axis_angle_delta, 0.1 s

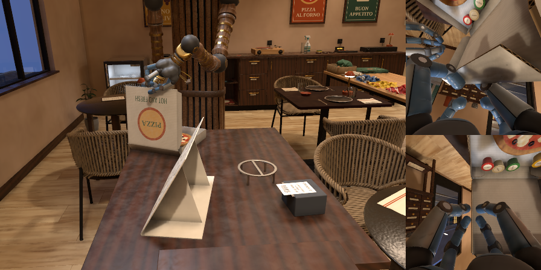R 623 -163 197, 81 -18 -55, 54 60 59, 25, tips 0 -23 179, 21 1 178, 0 22 179, -22 0 178. L 765 -41 323, 8 -68 -73, 36 70 -61, 15, tips 0 1 179, 35 0 132, 0 -34 132, -34 0 132. Base. Camera 2166 497 624, -92 -19 -33, -20 98 -2

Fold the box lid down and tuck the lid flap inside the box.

right position: -4.8 1.6 -1.7; rotation: 0.22 0.98 0.00 3.0; gripper: 2.4; thumb: 0.0 0.1 0.0; index: 0.0 0.0 0.0; middle: 0.0 0.1 0.0; ring: 0.0 0.0 0.1
left position: 0.1 0.0 -0.1; rotation: -0.47 -0.39 0.80 0.1; gripper: 1.5; thumb: 0.0 -0.1 -0.1; index: -0.1 0.0 0.0; middle: 0.0 0.0 0.0; ring: 0.0 0.0 0.0
base: 0.0 0.0 0.0
